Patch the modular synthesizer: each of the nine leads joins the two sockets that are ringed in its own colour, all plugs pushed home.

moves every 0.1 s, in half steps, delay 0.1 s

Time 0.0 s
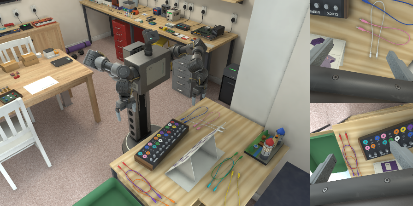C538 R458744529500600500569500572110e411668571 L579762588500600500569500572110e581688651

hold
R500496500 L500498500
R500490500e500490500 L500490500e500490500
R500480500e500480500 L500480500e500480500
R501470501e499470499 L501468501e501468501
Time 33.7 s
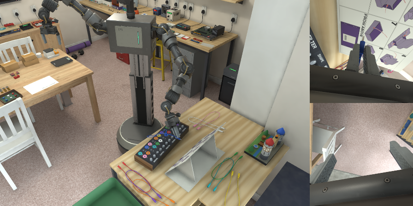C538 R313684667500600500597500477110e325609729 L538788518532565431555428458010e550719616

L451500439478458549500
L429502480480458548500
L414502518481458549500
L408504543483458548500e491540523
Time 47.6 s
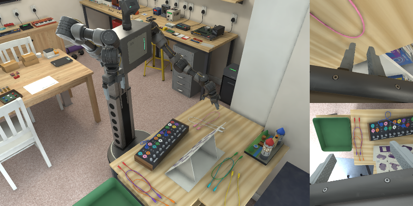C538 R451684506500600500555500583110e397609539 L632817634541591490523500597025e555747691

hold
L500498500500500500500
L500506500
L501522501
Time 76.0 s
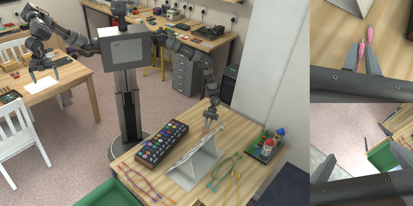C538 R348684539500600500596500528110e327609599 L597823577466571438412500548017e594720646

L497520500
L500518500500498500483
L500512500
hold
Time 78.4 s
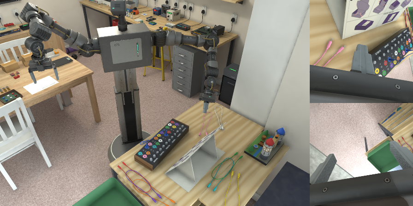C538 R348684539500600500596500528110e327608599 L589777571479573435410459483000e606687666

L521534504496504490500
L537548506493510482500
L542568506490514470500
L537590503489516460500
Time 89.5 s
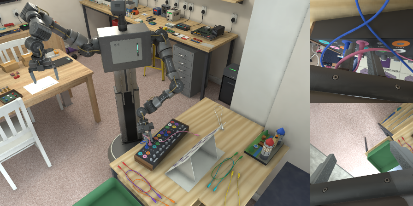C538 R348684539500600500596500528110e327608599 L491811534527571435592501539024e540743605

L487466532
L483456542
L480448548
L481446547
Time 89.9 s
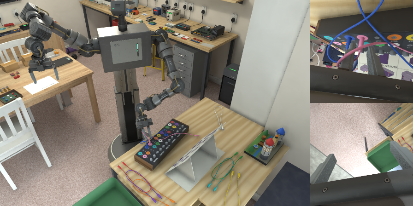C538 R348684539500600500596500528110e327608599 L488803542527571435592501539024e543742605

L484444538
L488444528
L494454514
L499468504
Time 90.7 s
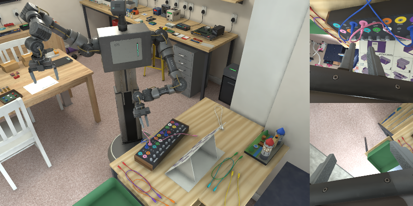C538 R348684539500600500596500528110e327608599 L485789549527571435592501539024e545741605

hold
B502500495
B508500481
L499500499 B515500463
R497502497 B519499451
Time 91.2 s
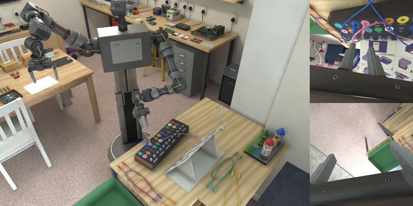C538 R344684541500600500597500525110e324608602 L482788546524570433594501535024e542741597

R494504494 L496502493500500500500 B520499449
B516499460
L500498503 B509500478
hold
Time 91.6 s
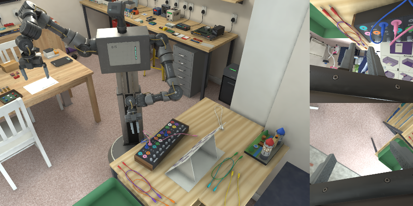C538 R328685547500600500599500511110e319609610 L466789533515571431598500522024e535740579

R510494507 L508496509
hold
hold
hold
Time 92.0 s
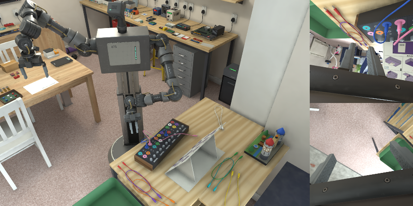C538 R330684548500600500599500511110e319608610 L467788535515570431597501522024e535740579

hold
hold
hold
R504496504 L503500503
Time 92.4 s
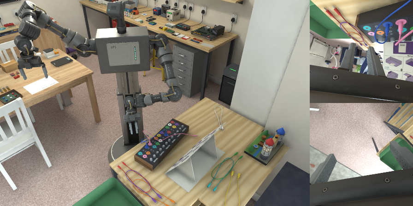C538 R329685547500600500599500511110e319609610 L467788534515570431597501522024e535740579

hold
L503500500
L516500502500502497500
L531500503501508493500
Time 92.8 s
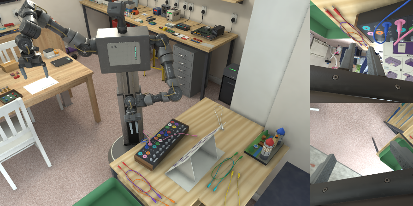C538 R329684547500600500599500511110e319608610 L467788534515570431598501522024e537740579

L544500502502518484500
L550500496502528476500
R503500500 L547498490503538466500
L538498485506544460500
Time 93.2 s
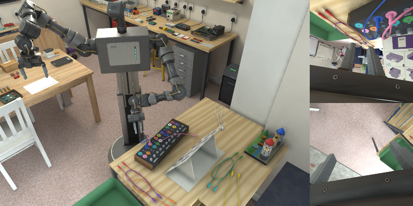C538 R330684548500600500599500511110e319608610 L476788534514569429599487507024e546737580

L531500483507546456500
L527500485507548453500
L527500485506548455500
L528500486506548455500
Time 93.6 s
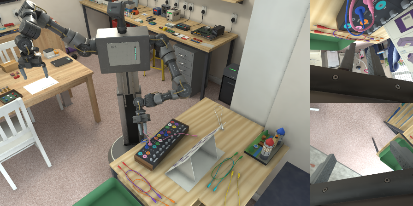C538 R329684547500600500599500511110e319609610 L483788531512569428586457473024e552735581

L530500487507548456500
L530500487509548455500
L531500489509546455500
L533500490509546455500
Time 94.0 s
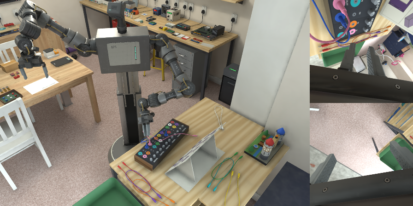C538 R330684547500600500599500511110e319609610 L489788528509569428553436445024e558732583

L533500493507548456500
L534500495507548456500
L538500493509548455500
L538504496512546455500e516466485
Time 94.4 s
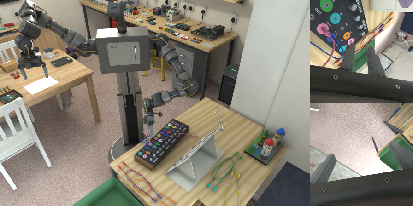C538 R329684547500600500599500511110e319609610 L496788527507571430508429430024e563726581

L540502497512548455500e517454480
L541502499512548458500e520448480
L542502500512548458500e521446482
L544502502512548458500
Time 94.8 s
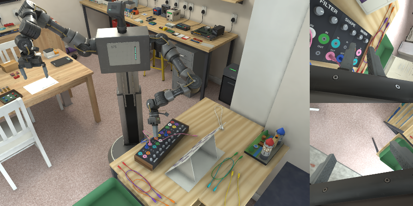C538 R329684547500600500599500511110e319609610 L506789526506575434456442431024e567715577

L547502505514548458500
L548502506514548461500
L549502507514550461500
L549502510514550461500
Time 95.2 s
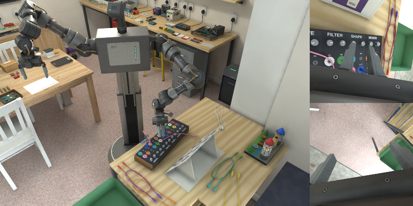C538 R329684547500600500599500511110e319609610 L514789527507579438424464446024e572705576

L551500512516552459500
L552500513517552461500
L554502515519552462500e523456503
L556504517519552465500e521458507
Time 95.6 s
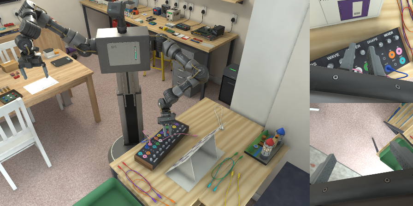C538 R329684547500600500599500511110e319609610 L525789530508583445403494477024e576697577

L556502520519554465500
L556500523520554466500
L558500524521554468500
L559502526521554470500e525480526
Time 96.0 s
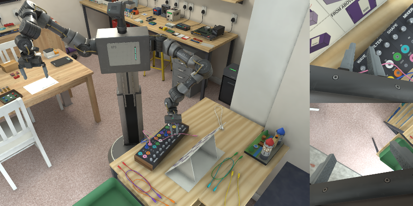C538 R329684547500600500599500511110e320609610 L537790534510588454403519516024e581689580

L561502530521556470500e529488533
L561502533523556472500
L562502534524556473500e529490533
L561504536526556478500e524494533
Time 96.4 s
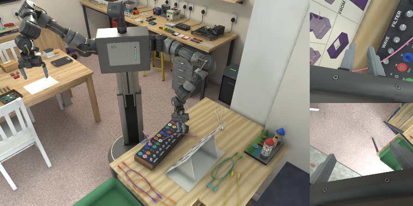C538 R330684547500600500599500511110e319609610 L549790540512593465424532556024e587686587

L559508540527558479500e521494530
L559510543528558480500e521498530
L559514546528558483500e520504531
L556520548528558486500
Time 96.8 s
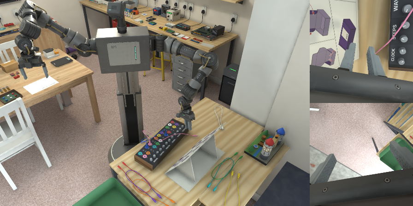C538 R329684547500600500599500511110e319609610 L562792549514596478458526587024e592686594

L556526551528560489500
L553536551528558492500e511516523
L548552548525550495500e506530517
L542566543521540496500
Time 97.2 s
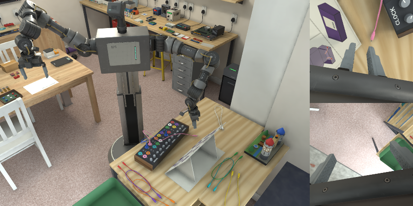C538 R329684548500600500599500511110e319609610 L574800561515599493504506600024e595689598

L528568526513526499500
L517562511506512500500
L507548504
L501532501
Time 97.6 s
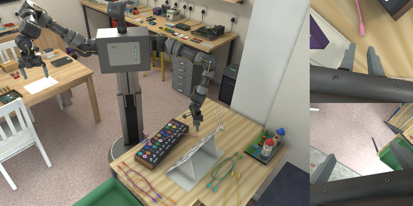C538 R330684547500600500599500511110e320609610 L579813564515599498516500599024e593696597

L500516500
hold
hold
L500500500
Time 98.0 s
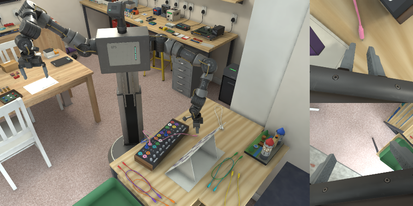C538 R329684547500600500599500511110e319609610 L579815564515599498515500599024e592698597

L497504500500494497500
L493510499501486496500
L489516497500476494500
L487520498500470494500
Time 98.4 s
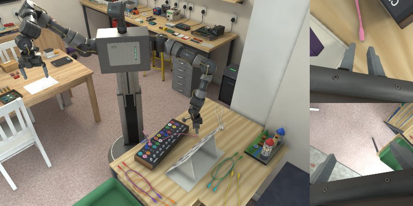C538 R329684547500600500599500511110e320609610 L577818564518598500503500600024e590700594

L487522498500468494500
L487522498500468494500
L492522500500478494500
L494522500500488497500
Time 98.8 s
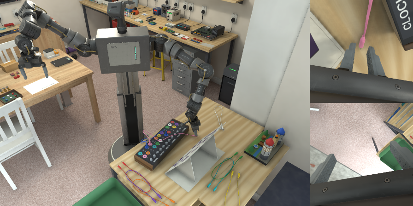C538 R329684547500600500599500511110e319609610 L575822564521598503485500599024e585705590

L497520500
L499518499500498500476
L500512500
hold
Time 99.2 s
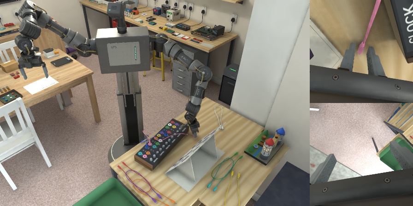C538 R330684547500600500599500511110e319609610 L575826564521598504483500598011e583708589

L500500500
hold
hold
L492488497
L479474493
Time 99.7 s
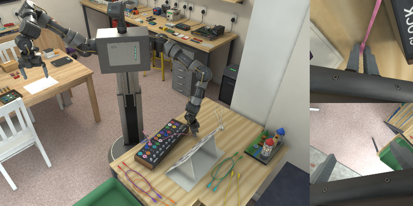C538 R330684547500600500599500511110e320609610 L574825564521598504483500598010e583707589

L463456486
L452440483
L446416474497500500500
L446398466493498499500
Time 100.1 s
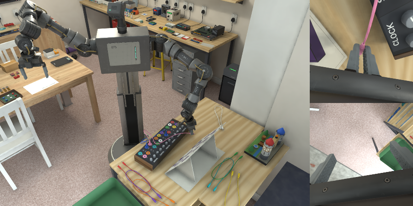C538 R330684547500600500599500511110e320609610 L565812560521598503483501599010e583701586

L452392452483496500500e504434482
L457392436475492503500
L455394423465488504500
L452400418459486507500
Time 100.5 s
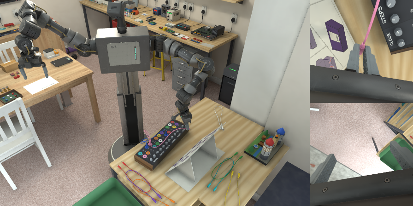C538 R329684547500600500599500511110e319609610 L555790547520597487477518596010e584688583

L447402415456482510500
L438404415457480511500
L426416416459480512500
L419432415459478515500
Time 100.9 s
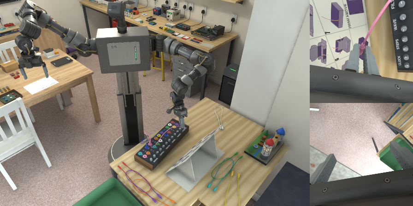C538 R330684548500600500599500511110e319609610 L540768527517589457460546580010e582681579

L413460406460476520500
L416486398460474522500e442522453
L437512385459470524500e448544464
L463528377459466527500e463560480
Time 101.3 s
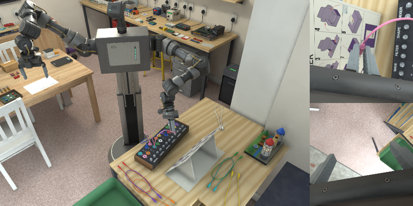C538 R329684547500600500599500511110e320609610 L526766508514578439441556558010e571685570

L487536375459462532500e473566493
L499540385459460535500e473566496
L494540408460460536500
L476536439464460538500
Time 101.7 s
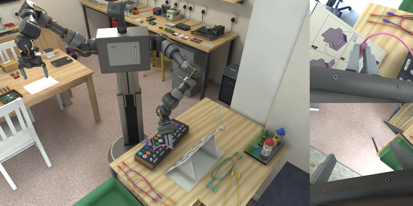C538 R330684547500600500599500511110e319609610 L523773484518562424416550522010e563699567

L443524494467458541500
L415514547470456541500
L406514581474454542500
L409522590479456541500
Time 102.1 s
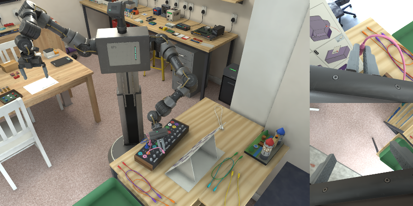C538 R329684547500600500599500511110e319609610 L508777490526552418404524485010e554713568

L410540586483462537500
L410558574487470530500
L423570550493480516500
L436578529497490506500
